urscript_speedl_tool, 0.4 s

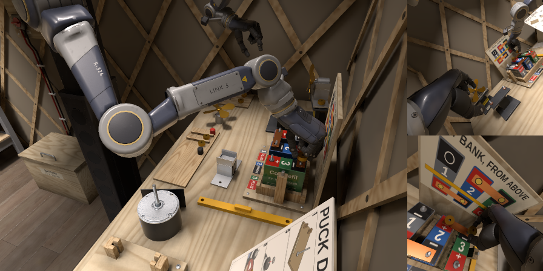R 223 428 513, 1 100 1, 91 -1 -41, 9, tips 15 30 124, 15 63 125, 7 45 63, -10 43 56, -22 42 51. L 167 314 980, 36 85 -37, -59 52 61, 31, tips 15 -15 125, 15 -78 125, 6 -43 74, -10 -41 66, -22 -39 59. Base. Camera 574, -3 57 82, 100 5 0

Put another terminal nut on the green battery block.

speedl(in_tool([0.001, -0.001, 0.015, 0.00, -0.01, 0.00]), a=5) # right
rq_move(255) # right
set_thumb([0.000, 0.000, 0.000]) # right
set_index([0.000, 0.000, 0.000]) # right
set_middle([0.000, 0.000, 0.000]) # right
set_ring([0.000, 0.000, 0.000]) # right
set_little([0.000, 0.000, 0.000]) # right
speedl(in_tool([0.000, 0.000, 0.000, 0.00, 0.00, 0.00]), a=5) # left
rq_move(174) # left
set_thumb([0.000, 0.000, 0.000]) # left
set_index([0.000, 0.000, 0.000]) # left
set_middle([0.000, 0.000, 0.000]) # left
set_ring([0.000, 0.000, 0.000]) # left
set_little([0.000, 0.000, 0.000]) # left
set_base([0.000, 0.000, 0.000])
